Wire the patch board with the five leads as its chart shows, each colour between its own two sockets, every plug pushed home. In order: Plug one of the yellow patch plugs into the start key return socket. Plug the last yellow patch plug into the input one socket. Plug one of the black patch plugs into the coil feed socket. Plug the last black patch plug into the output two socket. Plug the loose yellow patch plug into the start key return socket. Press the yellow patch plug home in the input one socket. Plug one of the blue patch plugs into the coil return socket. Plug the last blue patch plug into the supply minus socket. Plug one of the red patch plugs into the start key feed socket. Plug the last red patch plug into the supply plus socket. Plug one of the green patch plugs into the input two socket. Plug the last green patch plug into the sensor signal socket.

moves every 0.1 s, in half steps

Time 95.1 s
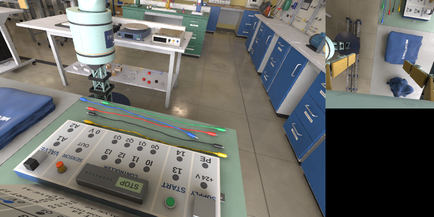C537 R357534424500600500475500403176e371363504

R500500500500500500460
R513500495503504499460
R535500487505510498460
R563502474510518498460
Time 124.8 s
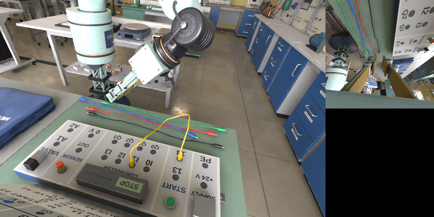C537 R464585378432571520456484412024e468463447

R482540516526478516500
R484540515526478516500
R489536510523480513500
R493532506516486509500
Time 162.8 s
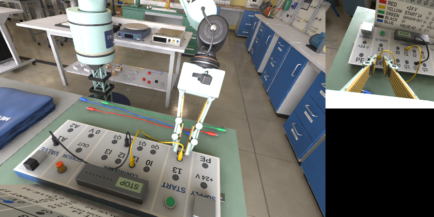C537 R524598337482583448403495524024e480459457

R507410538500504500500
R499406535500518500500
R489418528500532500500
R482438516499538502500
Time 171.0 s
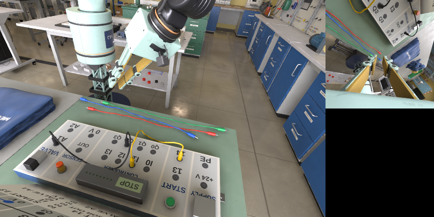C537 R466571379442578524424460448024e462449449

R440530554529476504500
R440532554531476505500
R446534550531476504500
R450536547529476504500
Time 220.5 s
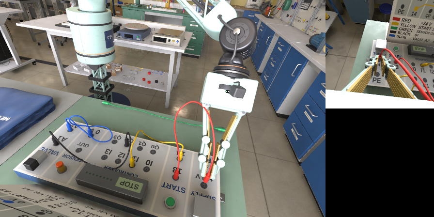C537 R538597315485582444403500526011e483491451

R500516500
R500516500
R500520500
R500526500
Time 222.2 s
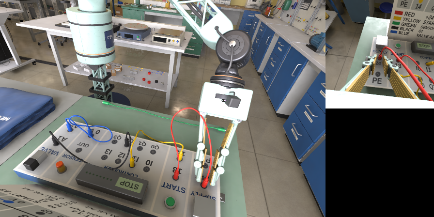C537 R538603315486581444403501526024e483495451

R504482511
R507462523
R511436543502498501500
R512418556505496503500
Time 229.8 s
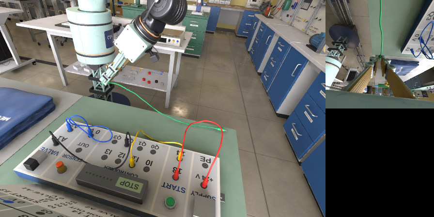C537 R454577395441579516469495405011e460432457

R526440435485508465500
R524452429483508466500
R524462425481508465500
R525472421482506463500
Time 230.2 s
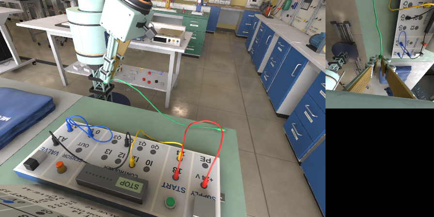C537 R459567380463592509461493408011e449420458

R524480421482506463500
R523488418482506463500
R520494419482506463500
R519502421480506462500
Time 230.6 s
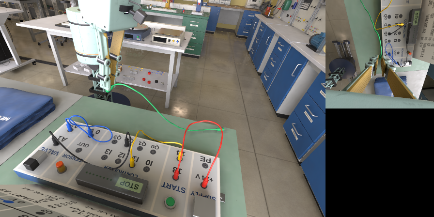C537 R463564365483599501456493410011e439416456

R518510422480506462500
R515514425480506462500
R512520431481508460500
R510524436481508460500
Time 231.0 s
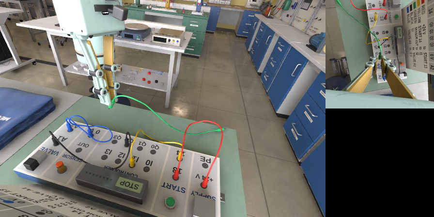C537 R467567347511599487449495414011e429417451

R506528443480506462500
R507532452481506465500
R505532460484506468500
R504530469487506472500
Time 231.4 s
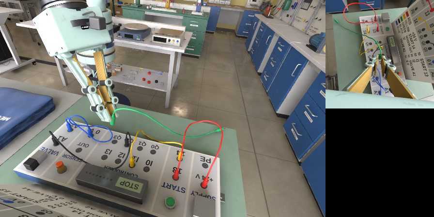C537 R469573337532592476444497417011e420420447

R500530476488504474500
R500530480489504477500
R505550474490504480500
R512574468491504482500
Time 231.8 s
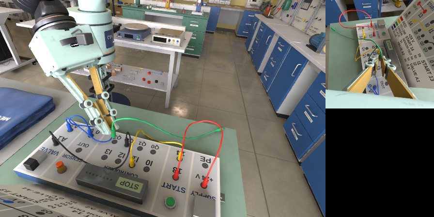C537 R470581332544584468441500419011e415426442

R514580474
R511564485
R507540494
R504530500498500499500
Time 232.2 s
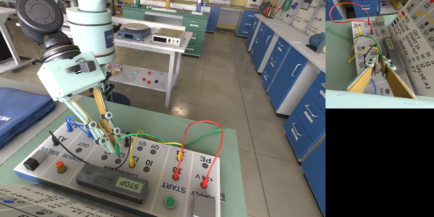C537 R472594329546582466441500419011e416437436

R504518502
R501510503
R500508500
R500504500
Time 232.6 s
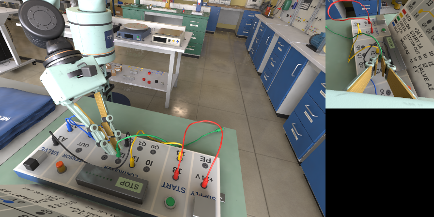C537 R472596329547582466441500419011e416439435

hold
hold
R498510499497500501500
R496518500
R496520500497500501500
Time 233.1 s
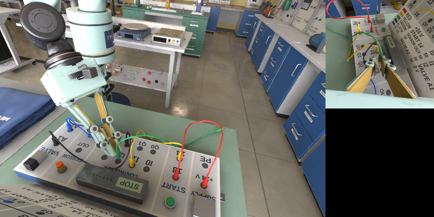C537 R471598329546581465441499419011e416440435

R498514499
R500518500
R500526500
R500528500
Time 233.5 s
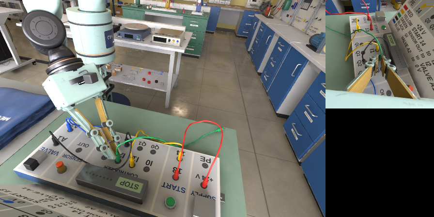C537 R471601329547581464441498419012e416443434

R500526500
R500526500
hold
hold
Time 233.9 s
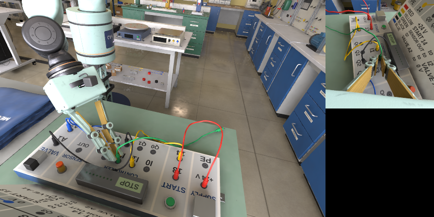C537 R471602329548580464441498419011e416444433

R499510502
R499506502501502503512
hold
R500504500
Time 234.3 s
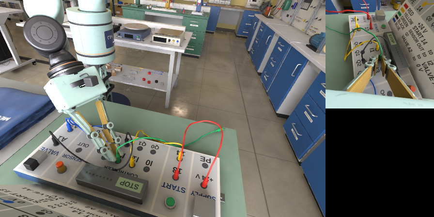C537 R471603329547581464441498420018e416444433

hold
R501498503
R495484506
R486462511
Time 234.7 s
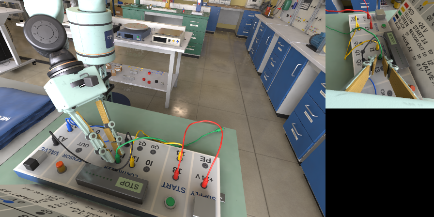C537 R471602330546581464441498420024e416442434

R477436520507506499500
R474422528516512499500
R477426525523516497500
R485440524527518499500
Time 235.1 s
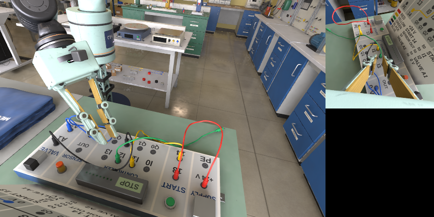C537 R466587334545583467434506425024e413429440

R490450522529522498500
R495448526529524498500
R500452529529522498500
R507456528530522496500
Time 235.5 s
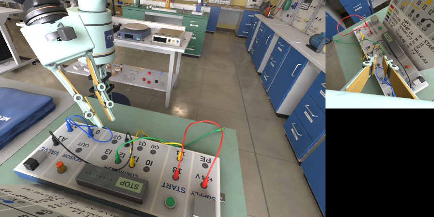C537 R465576340542588477423521440024e412421444

R516464527532524497500
R521468530532524497500
R530472529530524496500
R535476529530522496500
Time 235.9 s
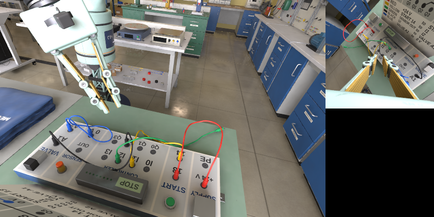C537 R468569345541590487415533458024e415419446

R544482529530522496500
R549488532530524496500
R555494530528524496500
R558498527528522496500
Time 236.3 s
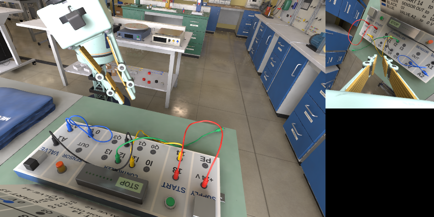C537 R479565353542591500410541486024e420421446

R563502527529522494500
R567506527529524494500
R570508526529524494500
R572514525529524494500
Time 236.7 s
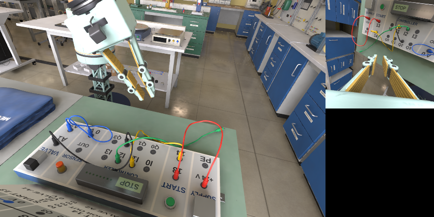C537 R494566358545589512411544512024e427428444

R572516520528524493500
R575518519528522493500
R576522517528524493500
R573526514528524493500
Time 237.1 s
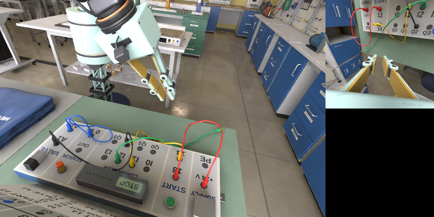C537 R510570363550584521416541536024e434438441

R570524510528524491500
R569528508528524491500
R566532506528526493500
R563532503528526493500
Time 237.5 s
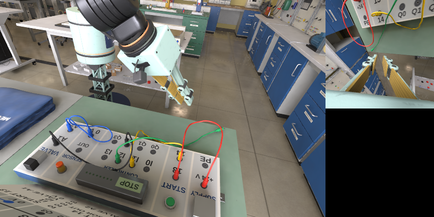C537 R523575365556578528424534556024e440453437

R557534500526526492500
R554536498527526490500
R547536498527526490500
R541540492528526493500
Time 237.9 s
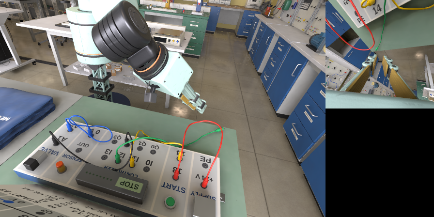C537 R536583365564570533439520577024e444468434

R535540492528526493500
R528542493527526490500
R519540493522524490500
R511536494519520493500
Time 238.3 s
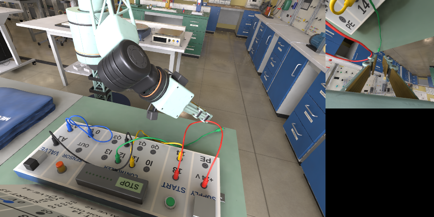C537 R543591364572561534454505589024e444482431

R506528496511514496500
R503526497506508496500
R501516498
hold
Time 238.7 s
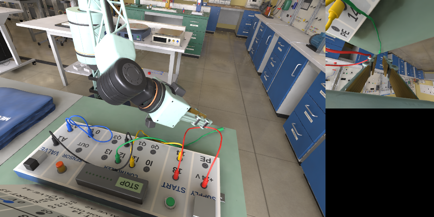C537 R544596363575557533459500591024e444488430

R500502500
hold
hold
hold
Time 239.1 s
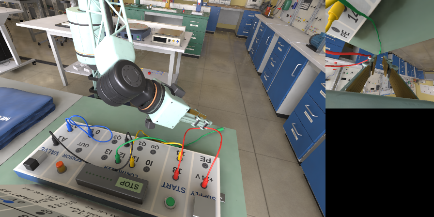C537 R544597363575557533460500592024e444488430

R516506508
R536512517
R555520523499502502500
R563524527
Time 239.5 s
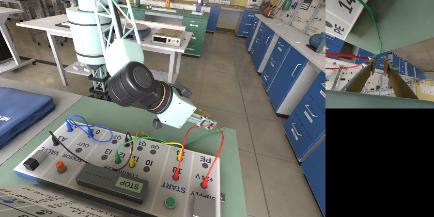C537 R551599366575557533460500592024e448489432

R564530528
R561536526500502500500
R543536516500504500500
R524534509
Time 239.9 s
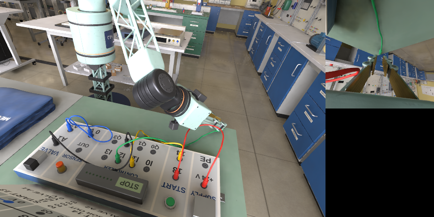C537 R562606371575558533460499592024e456496435

R508530502
R500528500
R498520499
R500512500
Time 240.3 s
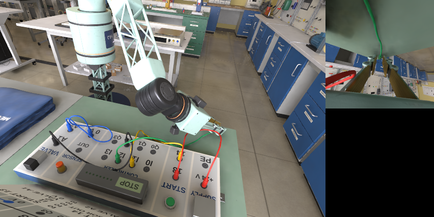C537 R564612372575558532461500592024e457500435

hold
hold
R500504500500500500477
hold
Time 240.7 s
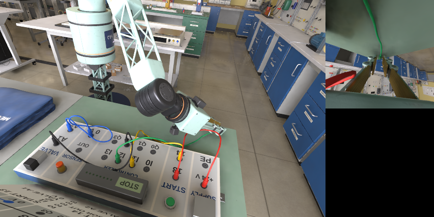C537 R564612372576557532461500592019e456500435

hold
hold
hold
R500492500
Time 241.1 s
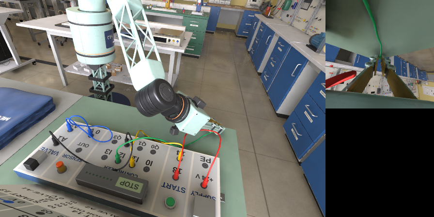C537 R564612372576557532461500592012e456501435

R500476500
R496450500499500502500
R489428499500500504500
R481412502498500510500
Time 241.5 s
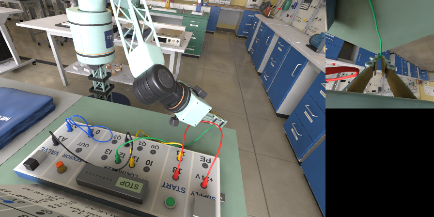C537 R562601372576558530463500593012e456490435

R472406503496498518500
R461404504495498526500
R448410502492500532500
R436418501490500535500
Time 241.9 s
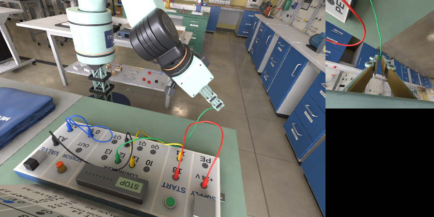C537 R555584373568569526464500593012e454462440

R421428499490500540500
R408442495491500542500
R400456491490500541500
R395472484490500540500
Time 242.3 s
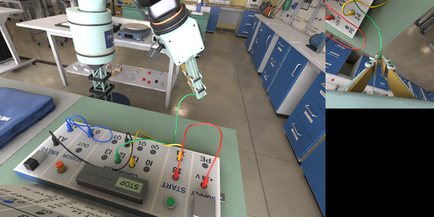C537 R533570371546587518467498594012e450439447

R391484483490500540500
R388494479490502540500
R390504476490502540500
R392510472490502540500
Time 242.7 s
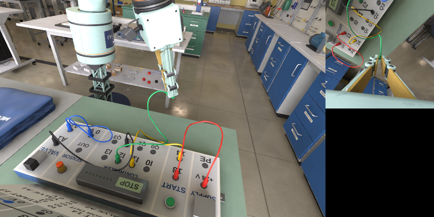C537 R509569367524596511469497595012e446429450

R393518468490502540500
R394524467489502539500
R396528463489502539500
R399532460488504541500
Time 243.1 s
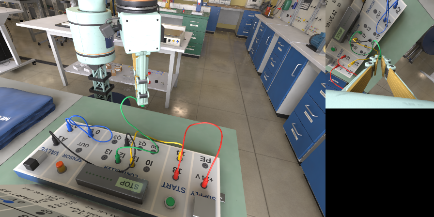C537 R487574360501600505472496596012e444430449

R401534457485504542500
R404536456485502542500
R411536454484502543500
R420536454484504543500
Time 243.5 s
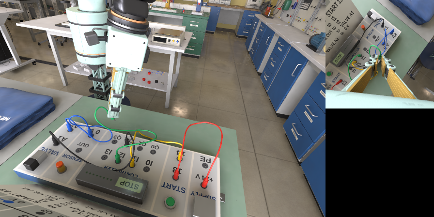C537 R469581352478598498475497597012e446438446

R429536454483504545500
R437532455484502543500
R446532455484502543500
R451530458485502537500
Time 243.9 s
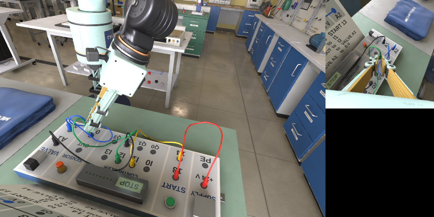C537 R455587342452587491479498598012e452454441

R455526459489500524500
R464520468
R481518480
R494516493
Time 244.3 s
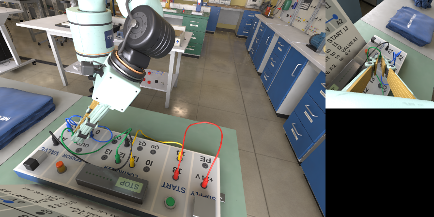C537 R447593336443582488479500598012e452464438

R500512500
R502508501
hold
hold
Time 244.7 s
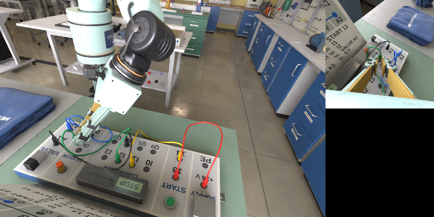C537 R448594336443581487479500598012e452465438

hold
hold
R500512500
R498524499498500499500
R498524499
